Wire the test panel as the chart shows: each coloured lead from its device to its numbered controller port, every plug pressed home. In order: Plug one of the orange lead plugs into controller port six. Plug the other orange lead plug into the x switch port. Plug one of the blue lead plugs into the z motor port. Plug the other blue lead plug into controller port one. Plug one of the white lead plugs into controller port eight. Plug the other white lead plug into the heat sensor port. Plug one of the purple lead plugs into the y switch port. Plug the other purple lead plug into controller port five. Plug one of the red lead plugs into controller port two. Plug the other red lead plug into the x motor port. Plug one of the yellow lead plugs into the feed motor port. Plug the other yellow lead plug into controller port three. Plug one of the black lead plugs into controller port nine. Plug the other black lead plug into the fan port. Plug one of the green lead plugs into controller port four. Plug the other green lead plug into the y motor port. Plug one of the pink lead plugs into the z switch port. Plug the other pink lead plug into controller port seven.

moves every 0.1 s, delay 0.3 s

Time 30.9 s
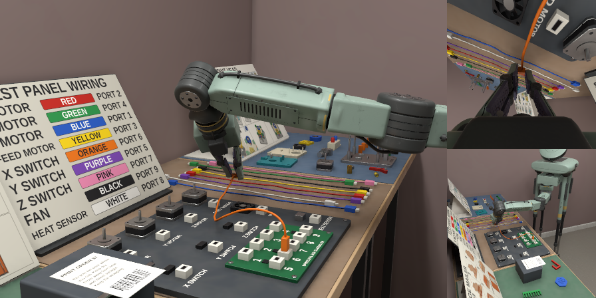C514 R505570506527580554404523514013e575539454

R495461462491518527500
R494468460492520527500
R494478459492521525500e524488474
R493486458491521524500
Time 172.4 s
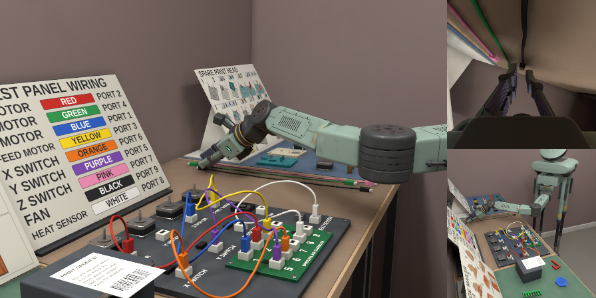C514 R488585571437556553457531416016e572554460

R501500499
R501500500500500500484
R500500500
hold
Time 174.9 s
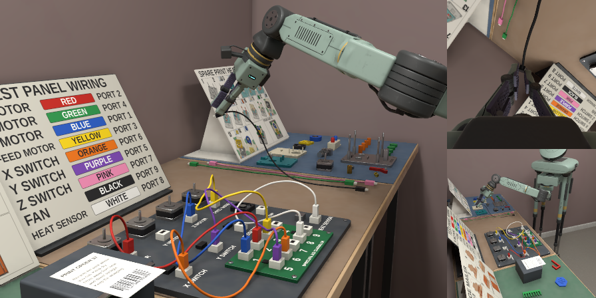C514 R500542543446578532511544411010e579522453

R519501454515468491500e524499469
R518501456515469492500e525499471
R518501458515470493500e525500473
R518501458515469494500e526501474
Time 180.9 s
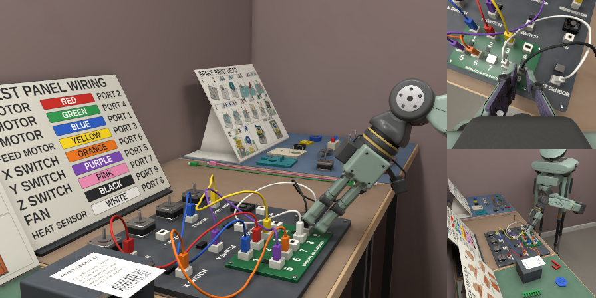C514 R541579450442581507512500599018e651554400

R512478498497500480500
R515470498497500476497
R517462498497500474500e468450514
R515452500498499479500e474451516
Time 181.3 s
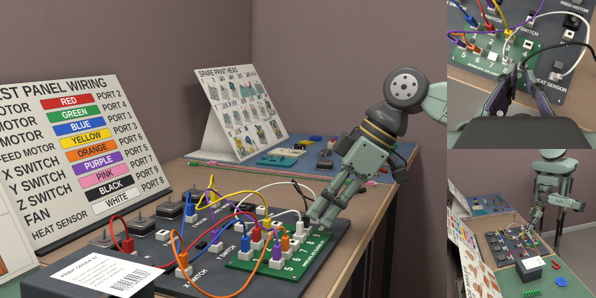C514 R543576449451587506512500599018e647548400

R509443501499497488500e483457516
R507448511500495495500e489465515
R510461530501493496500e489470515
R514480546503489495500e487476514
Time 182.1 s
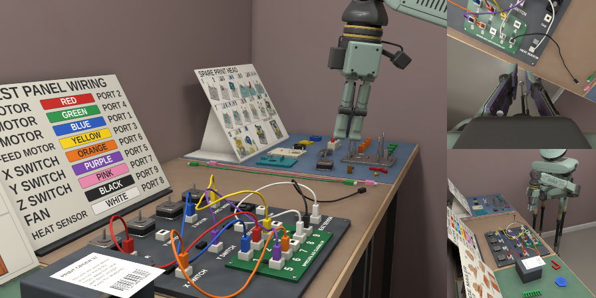C514 R554541460490600503500497600015e629514412

R515511550509471486500e472514507
R513511545508471485500e474514507
R512511542507471483500e476515506
R511510539506471482500e478515506
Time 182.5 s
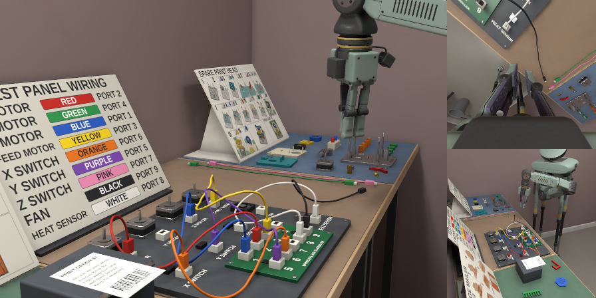C514 R562546485504599511463491593015e621510417

R510509536505473482500e480516506
R509508531503476484500e483516505
R507507525502479486500e487514503
R505505519502484488500e488516502
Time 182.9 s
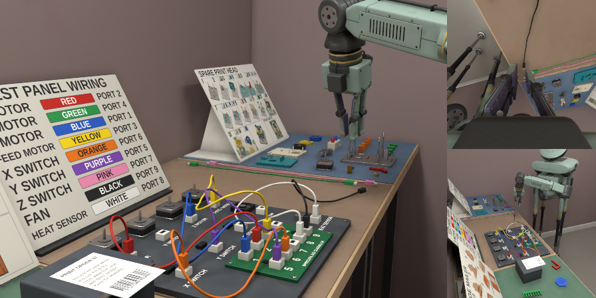C514 R567550504520595526426497567015e610516420

R503504513501489491500e490514502
R502503508501493494500e495508501
R502501505500496497500e498503500
R501500502500498499500e499502500
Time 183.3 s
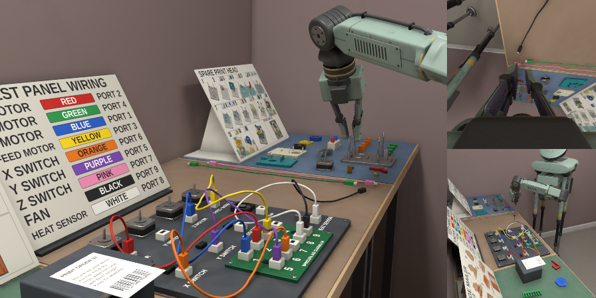C514 R570553516530588537410514541015e604522422

hold
hold
hold
R501508501502503496500
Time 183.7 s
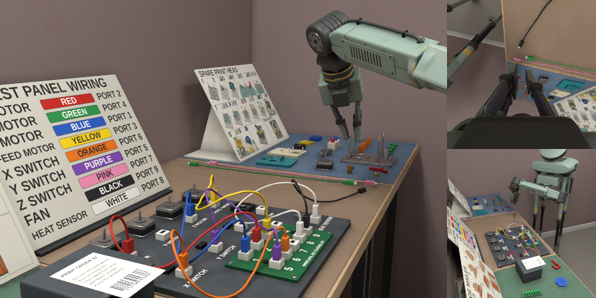C514 R571554518532586539408519534015e602524423

R501517501505507493500
R500526502508511489500
R501532503511514486500
R502535503513514486500e483545509
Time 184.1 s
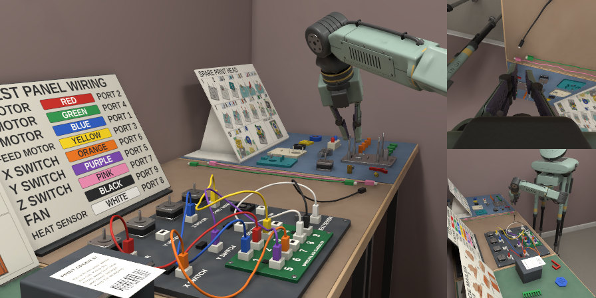C514 R571555518535585540409521536015e601526423

R502532502512512487500
R502525501510509490500
R502517502507506494500
R501510501504504496500
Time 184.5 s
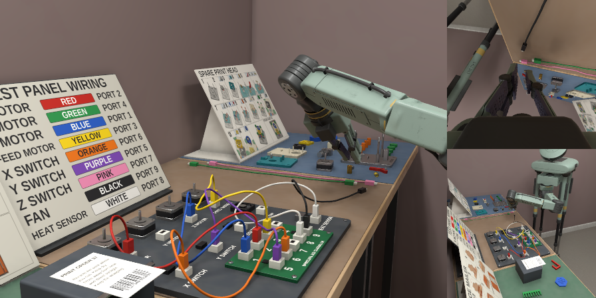C514 R572569519558569543423530556015e594544425

R500506500502502498500
hold
R500500500500500500500
hold
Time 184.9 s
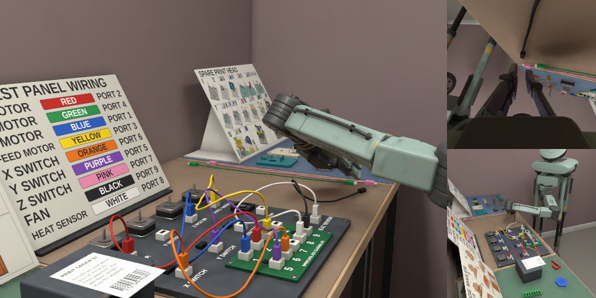C514 R573577520570556544433531567015e591556428

R500500500
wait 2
R503503501500501500500
R506506502
R509511502
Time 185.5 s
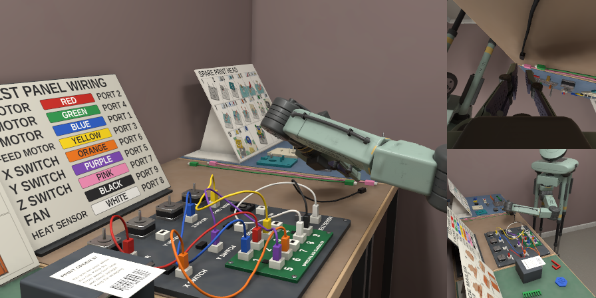C514 R573577520571556544433531568015e591557428

R510515502
R507514502
R503512502
R503508503500501501500
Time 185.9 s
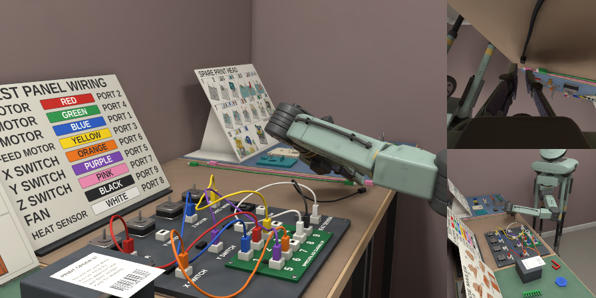C514 R575581521571556543434531568015e592558428

R503504503
R502502502500500500500
R500501500
hold
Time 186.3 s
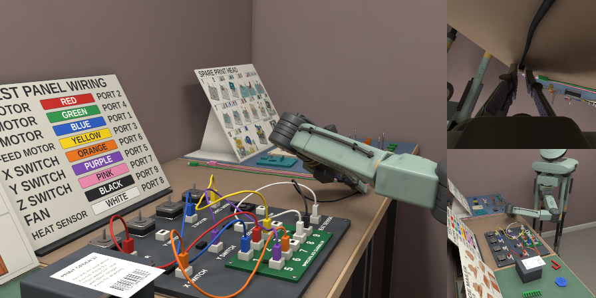C514 R577586522571556543434531569015e593561427

R499501499500500500485
hold
hold
hold
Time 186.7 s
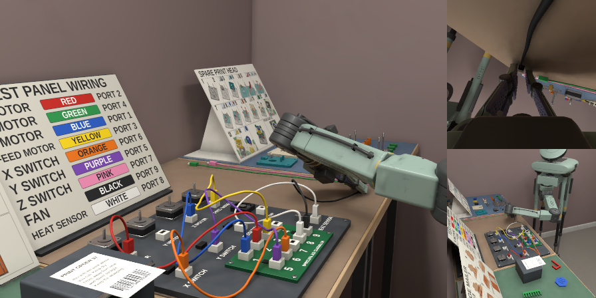C514 R578586522571556543434531569015e593562428

hold
hold
hold
hold
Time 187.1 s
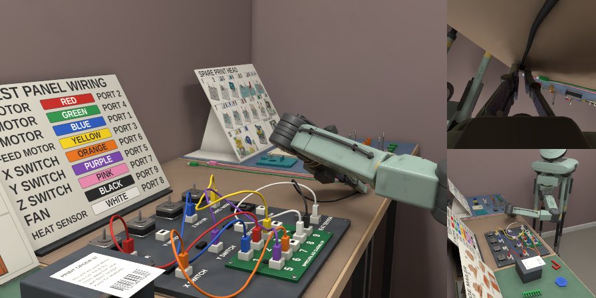C514 R578586522571555543435531569010e593562428

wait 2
R500497501497500505500
R500491501493500511500
R501483501490500517500e499461498
R502477501488500521500e502450497
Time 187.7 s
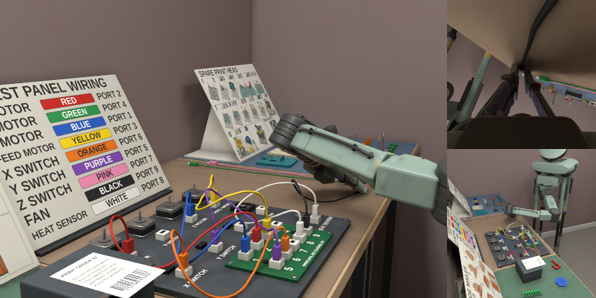C514 R578586522571556543434531569010e593562428

R499469498486500526500
R494463495485500529500
R487459489487503530500
R481458484489507531500
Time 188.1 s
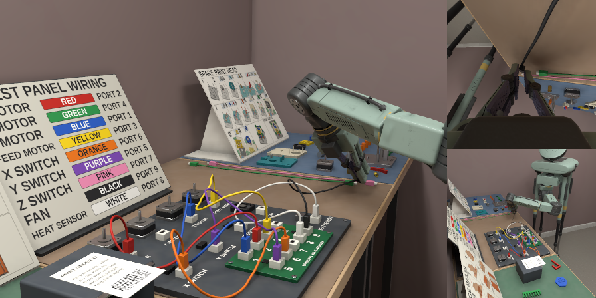C514 R578577522552580531427522564010e592546427

R477458482491512530500
R474456479490517529500e517469500
R470461476491521526500e516481496
R465466473492524524500
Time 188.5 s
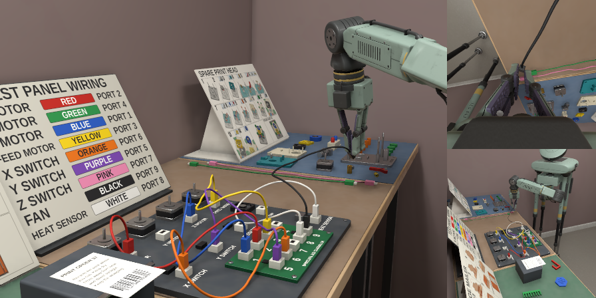C514 R571559517510599512426499568010e598522428

R460475469492525522500
R457485466491525522500
R452494462491525522500e516528476
R450501460491524521500e518532476
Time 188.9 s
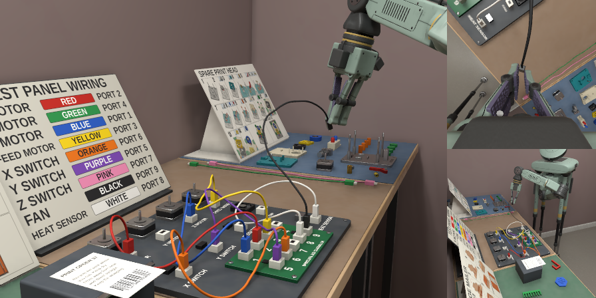C514 R557542506473596503456485589010e605514426

R449511461491520516500e514533480
R452521464492515511500e509533485
R466540475493511506500e506533489
R481555486494509503500e507534490
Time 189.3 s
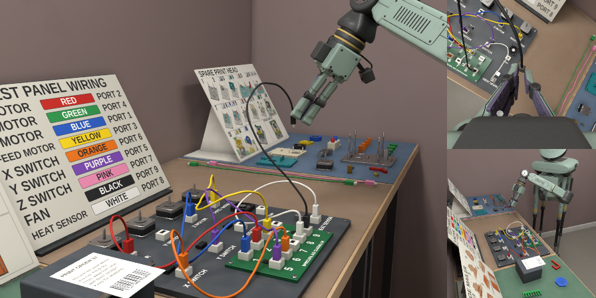C514 R537540489446584506496490599010e611525417

R492557494496506501500
R499549499498503500500
R501537501
R501525501
